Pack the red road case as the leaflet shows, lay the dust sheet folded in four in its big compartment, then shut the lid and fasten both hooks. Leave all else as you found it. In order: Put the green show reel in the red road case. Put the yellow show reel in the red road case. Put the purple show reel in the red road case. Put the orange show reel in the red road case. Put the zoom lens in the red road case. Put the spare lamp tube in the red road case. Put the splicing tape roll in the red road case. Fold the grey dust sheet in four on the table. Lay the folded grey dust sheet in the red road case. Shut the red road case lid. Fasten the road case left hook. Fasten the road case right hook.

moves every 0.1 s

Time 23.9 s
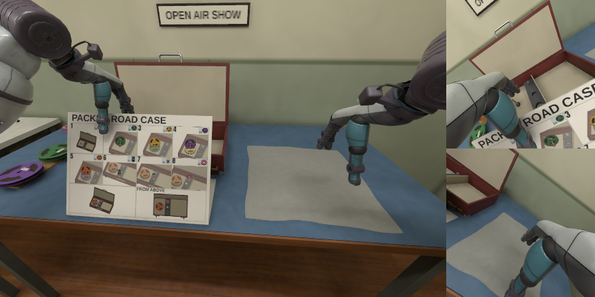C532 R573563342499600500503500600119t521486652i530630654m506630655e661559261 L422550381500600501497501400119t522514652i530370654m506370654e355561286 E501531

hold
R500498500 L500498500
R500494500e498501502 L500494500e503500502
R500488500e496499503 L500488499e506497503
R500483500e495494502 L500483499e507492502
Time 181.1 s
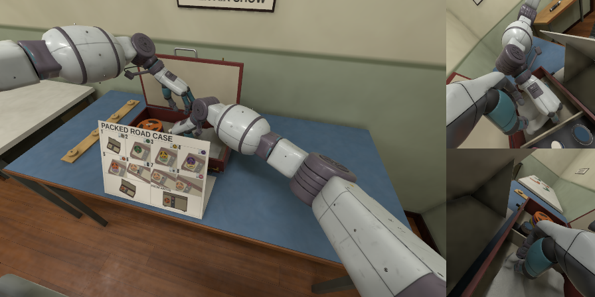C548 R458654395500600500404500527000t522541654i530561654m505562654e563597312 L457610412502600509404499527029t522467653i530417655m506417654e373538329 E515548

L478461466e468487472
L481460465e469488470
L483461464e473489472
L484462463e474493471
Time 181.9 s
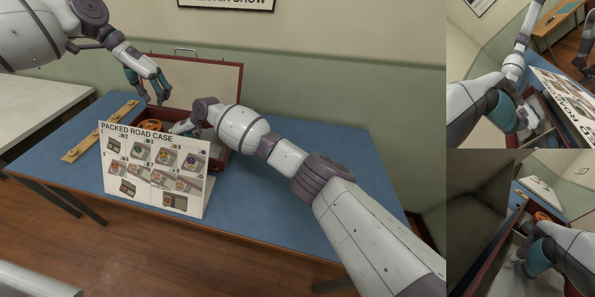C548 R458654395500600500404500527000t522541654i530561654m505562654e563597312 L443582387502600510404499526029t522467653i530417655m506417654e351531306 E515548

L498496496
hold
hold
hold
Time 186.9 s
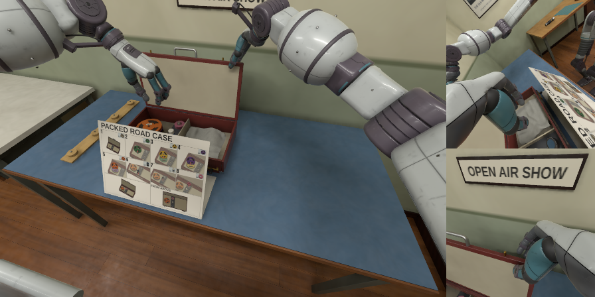C548 R513578444452587513527500596029t522534653i530583654m506583654e594558316 L443582386502600509404499527029t522467653i530417655m506417654e351531305 E515548

hold
hold
hold
R495497483499501500500
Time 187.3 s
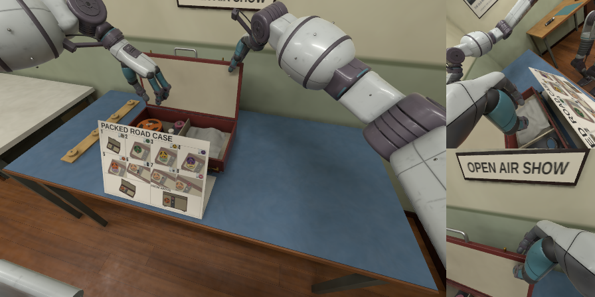C548 R513580444452587514527500596029t522534653i530583654m506583654e594560316 L443582386502600509404499527029t522467653i530417655m506417654e351531305 E515548

R490493465e521501491
R486492451e527502487
R484494444i500497500m500498500e526505486
R484499441i500496500e524509486
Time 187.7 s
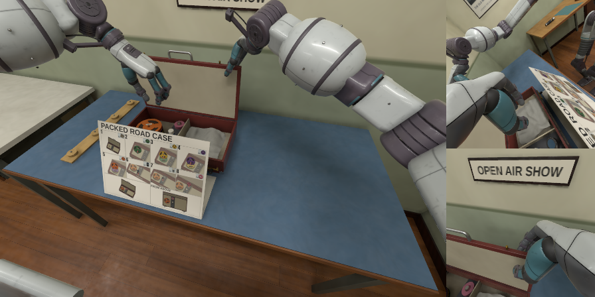C548 R508578427452587514528499596031t522534653i530584655m506585655e604561311 L443582386502600509404500527029t522467653i530417655m506417654e351531305 E515548

R484506442m500496499e522511487
R484512445e519513487
R484517446i499498499m500495498e515515487
R485522448i500500499m500495499e513517487
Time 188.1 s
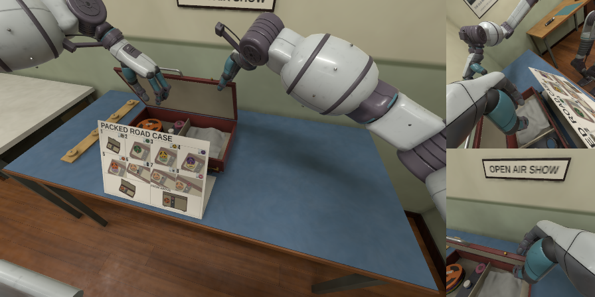C548 R501582404452586515528499596028t522534653i530581655m506584655e612567306 L443582386502600509404500527029t522467653i530417655m506417654e351531305 E515548

R487528449i500501500e511520487
R487533453e509523488
R488537456m501497499e507524487
R489543460e505526487
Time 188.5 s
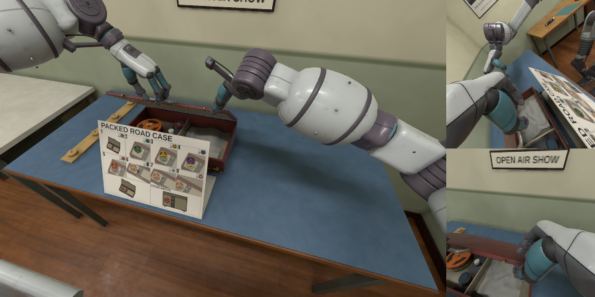C548 R496594384452587514528500596027t522534653i530582655m506580654e616576300 L443582386502600509404500527029t522467653i530417655m506417654e351531305 E515548

R489545464m501499500e503528486
R491550468m500502500e502530485
R493551473m499503501e501530484
R494552479e500529484
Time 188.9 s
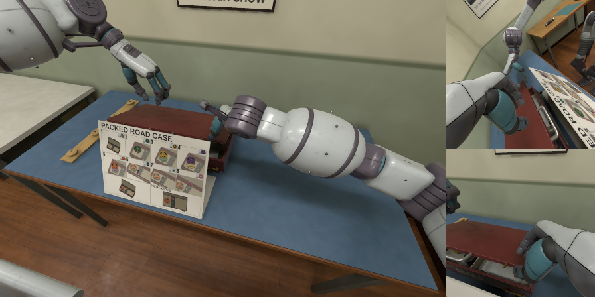C548 R492614371452587514528500596027t522534653i530582655m506581654e617588294 L443582386502600509404500527029t522467653i530417655m506417654e351531305 E515548

R495548484e499527485
R497539489e499521488
R499529494e499515491
R499521497e499510493
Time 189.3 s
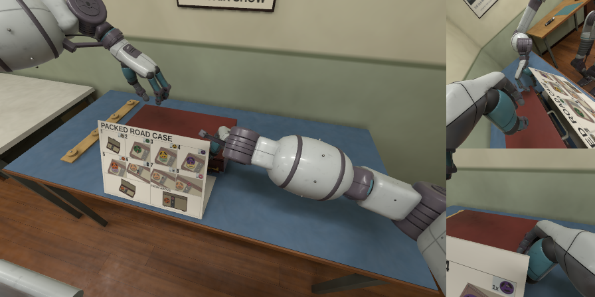C548 R491630366452587513527501596028t522534653i530582655m506582655e616597289 L443582386502600509404499527029t522467653i530417655m506417654e351531305 E515548

R499516498e499508495
R500510498
Rm500501501
hold
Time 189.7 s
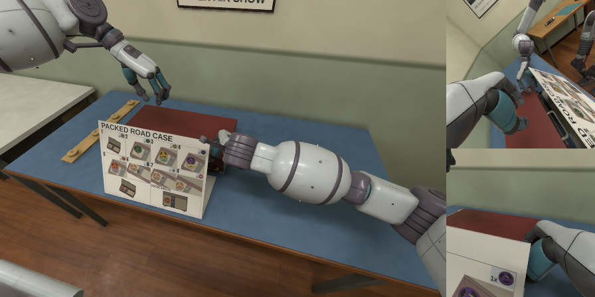C548 R491633366452587514527499596028t522534653i530582655m506582653e617599288 L443582386502600509404499527029t522467653i530417655m506417654e351531305 E515548

hold
Rm499501502 Lt500501500i500498500m500501500
Lt499511502i498486502m500509495
Lt499527502i495469502m501523473
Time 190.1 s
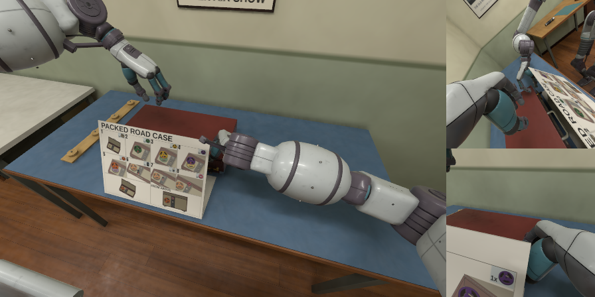C548 R491633366452587515527499596028t522534653i530582655m507582653e617599288 L443582386502600509404499527032t521469654i530414655m506420653e351531305 E515548

Rm498501503 Lt500536501i494464500m502525454
Lt501535497i494468496m504518452
Lt501524496m502506467
Lm500502487
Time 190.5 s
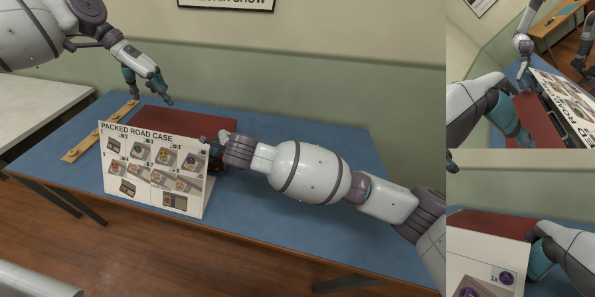C548 R491632366452587515527499596028t522534653i530582655m506582654e617598288 L443582386502600509404499527079t521509653i523373654m508446600e351531305 E515548

Li499497499m500500493
Rm499502502
hold
R500505499
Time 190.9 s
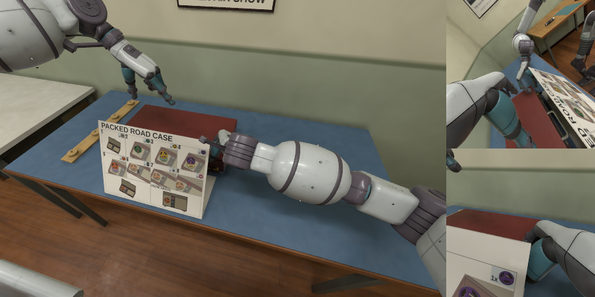C548 R491632366452587515527499596028t522534653i530582655m506582654e617598288 L443582386502600509404499527085t522514652i522371653m508446593e351531305 E515548

R500496499m498502503
R501487501498499500500
R506483507499496500500m499501501
R508485510500495500500m501499498e510483502
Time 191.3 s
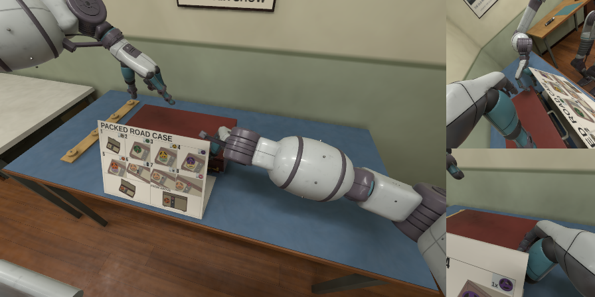C548 R492628366452587512525500597029t522534653i530582655m504584657e617596289 L443582386502600509404499527085t522514652i522371653m508446593e351531305 E515548

R507493507
Rm501499498
hold
hold
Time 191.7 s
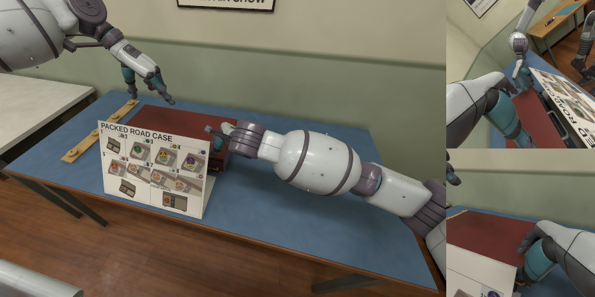C548 R493627368452587511522500597028t522534653i530582655m505582654e619593289 L443582386502600509404499527085t522514652i522371653m508446593e351531305 E515548

Ri500502500
Rt500492502i499511502m501493496
Rt499476503i496527503m501478477
Rt500461501i494535501m502473457
